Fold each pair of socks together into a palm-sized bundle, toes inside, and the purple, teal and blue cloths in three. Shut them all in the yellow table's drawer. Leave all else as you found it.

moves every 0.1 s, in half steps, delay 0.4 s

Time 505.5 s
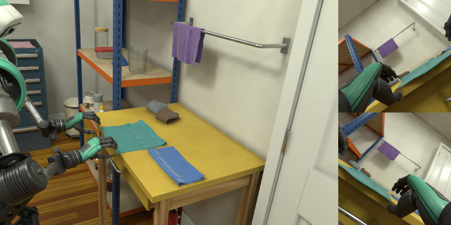C522 R453659522568550553540413531038t515520624i521573625m504573625r487574622l473576609e417622411 L425660574581550532454587481038t515480624i521426626m504426625r488426622l472424609e317625608

R502500502 L502500502
R507502505 L507502505
R511506506 L513506508
R515510508 L518510509
R515512508 L518512509
R513512508 L515512508
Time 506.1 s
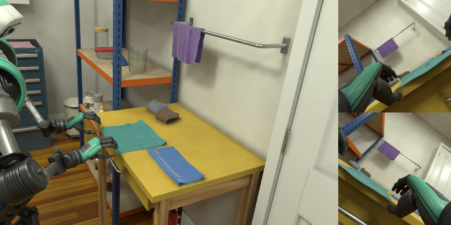C522 R453659523568550553540414531038t515520624i521573625m504573625r487574622l473576609e417622411 L425660574580550532454587481038t515480624i521426626m504426625r488426622l472424609e317625608

R511514506 L513514508
R511516506 L511516506
R509518505 L507518505
R507518505 L507518503
R505516503 L504516501
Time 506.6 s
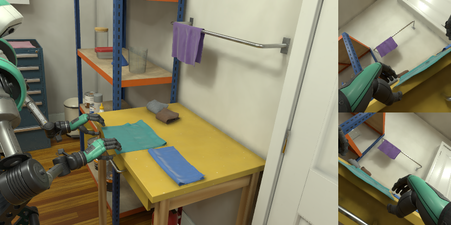C522 R457662525568550553540413531038t515520624i521573625m504573625r487574622l473576609e418624413 L429663577581550532454587481038t515480624i521426626m504426625r488426622l472424609e319626608

R504512501 L502512502
hold
hold
Lm500501500
hold
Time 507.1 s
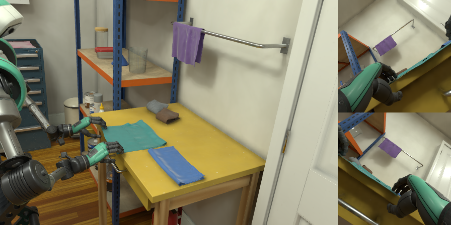C522 R459666526568550553540413531038t515520624i521573625m504573625r487574622l473576609e418626416 L431667578581550532454587481038t515480624i521426626m504426625r488426622l472424609e321628606

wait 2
R498500498t500503500i500498500r500496500l500496500 L498500498t500497500i500502500r500505500l500505500
Rt500508499i500496499m500499500r500495500l500495500 L495500497t500493499i500504499m500502499r500506500l500506500
Rt500502500i500499500m499500500r500497500l500497500 L493498497t500499500i500502500m500501500r500503500l500503500
R498498500t500505499i500496499m500498500r500497500l500497500 L493498497t500495499i500504499m500503499r500504500l500503500
R500496500t500500501i500498500r500499500l500499500 L495498497t500500501i500502500m500502500r500501499l501500500
R500494500t500503500i500495500m500495500r500497500l500497500 L498496498t500497500i500505500m500505500r500503499l500502500e503496506
R500494500m500495500 L498496498e503494506
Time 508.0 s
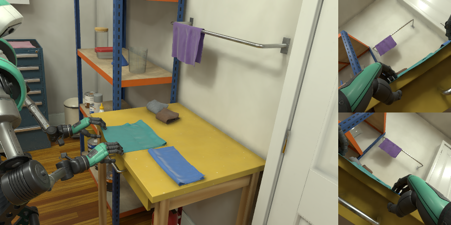C522 R458666526568550553540413531034t515525624i521573625m504574625r487570622l473572609e418626416 L431668577581550532454587481033t515476624i521428625m504427625r488429622l472429609e321628606

R500494500t500504500i500495500m500495500r500496500l500496500 L498494500t500496500i500505500m500505500r500505500l500504500
R502494500i500495500m500495500 L498494500i500506500m500505500
R500494500t500504500i500495500m500495500r500495500l500496500 L498494500t500498500i500502500m500501500r500505500l500504500
R500494500i500495500m500495500r500497500 L500494498t500492498i500506499m500503499r500504500l500504500
R502494500t500504500i500494500m500495500r500495500l500496500 L500492500t499496500i500506500m500505500r500504500l500504500
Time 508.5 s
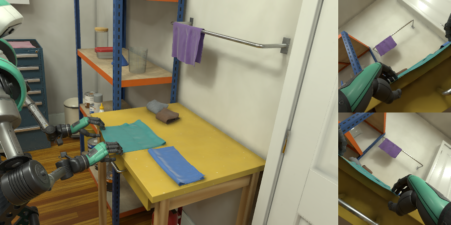C522 R458665526568550553540414531027t515527624i521570625m504569625r487567622l473569609e418626415 L430667577581550532454587481027t516474624i521431626m504431625r488432621l472431609e321627607

R502492500t500504500i500494500m500495500r500494500l500496500 L502492500r500504500l500505500
R500492502t500504500i500494500m500494500r500494500l500496500 L502492502t500499501i500505500m500504500r500505500l500505500
R500492502t500504500i500494500m500494500r500494500l500496500 L502492500t500497501i500507500m500505500r500505500l500505500
R500492502t499504500i500494500m500494500r500494500l500496500 L500492500t500496500m500505500r500505500l500505500
R502492500t499504500i500494500m500494500r500494500l500496500 L500492500t500495500i500506500m500505500r500505500l500505500
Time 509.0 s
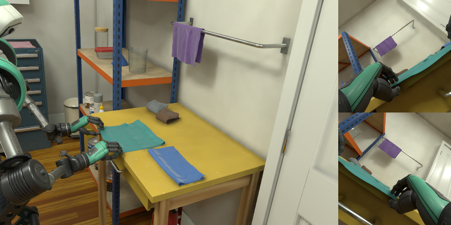C522 R458664526568550553540413531017t515532624i521563626m504563626r488562622l473564609e418626415 L429666577580550532453587481015t515467623i521437625m504436625r488438621l472436609e320627607

R502494500t500504500i500493499m500494499r500494499l500496500 L500494500t500494500i500507499m500505500r500505500l500505500
R500496500t500505500i500493499m500494500r500495499l500496500 L500496500i500507499m500505500r500505500l500505500
Rt500505500m500494500l500496500 Lt500495500i500506499m500505500r500505500l501505500
Rt500507500i499495499m500495500r500498500l500496500 Lt500492499i500506498m500506500r500504500l501504500
Rt500506499i499496499m500498499l500495500 Lm500506500
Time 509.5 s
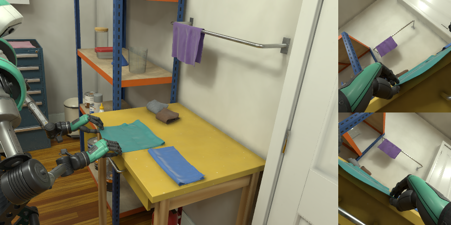C522 R459662526568550553540414531001t515538624i521554626m504554626r487551622l472557609e418625415 L430664577580550532454587481003t515463624i521446626m504444625r488446622l472445609e320626608

Rt501513496i499492497m500496497 Lt500492498i499506498m500502499
Rt502520492i499488495m501493496 Lt501485494i498510496m501504497
Rt502522491i498486495m501492496 Lt502479492i498513495m501506496
Lt502478491i498514494
hold
